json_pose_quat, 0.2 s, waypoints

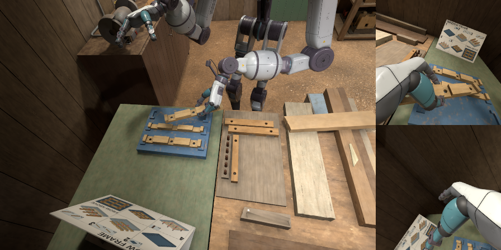R 650 -262 484, 80 50 -32, 53 -85 -1, 119, tips 21 -14 152, 30 130 154, 6 130 154. L 595 -40 117, 45 -57 -69, -72 -69 10, 18, tips 21 -30 153, 23 -83 155, 9 -55 79. Camera 1134 376 892, -44 -42 -79, -55 82 -13
{"right": {"position": [0.650, -0.262, 0.484], "rotation": [0.163, -0.784, -0.220, -0.558], "gripper": 0.119, "thumb": [0.021, -0.014, 0.152], "index": [0.030, 0.130, 0.154], "middle": [0.006, 0.130, 0.154]}, "left": {"position": [0.595, -0.040, 0.117], "rotation": [0.196, 0.852, -0.344, 0.343], "gripper": 0.018, "thumb": [0.021, -0.030, 0.153], "index": [0.023, -0.083, 0.155], "middle": [0.009, -0.055, 0.079]}}

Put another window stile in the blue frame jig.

{"right": {"position": [0.650, -0.262, 0.483], "rotation": [0.163, -0.784, -0.220, -0.557], "middle": [0.006, 0.130, 0.155]}, "left": {"position": [0.606, -0.080, 0.118], "rotation": [0.237, 0.819, -0.411, 0.323], "gripper": 0.003, "thumb": [0.023, -0.047, 0.149], "index": [0.025, -0.066, 0.151]}}
